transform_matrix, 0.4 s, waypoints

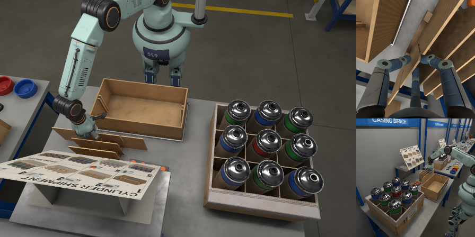R 613 -201 150, 0 0 -100, 100 1 0, 22, tips 0 -19 147, 16 10 147, -16 10 147. Base. Camera 962 260 1083, -47 -7 -88, -16 99 0
matrix: -0.009 1.000 -0.003 0.613 1.000 0.009 -0.002 -0.201 -0.002 -0.004 -1.000 0.150; gripper: 0.022; thumb: 0.000 -0.019 0.147; index: 0.016 0.010 0.147; middle: -0.016 0.010 0.147
base: 0.000 0.000 0.000

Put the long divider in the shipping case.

matrix: -0.009 1.000 -0.003 0.613 1.000 0.009 -0.002 -0.201 -0.002 -0.003 -1.000 0.150; gripper: 0.011; thumb: 0.000 -0.013 0.147; index: 0.012 0.007 0.147; middle: -0.012 0.007 0.147
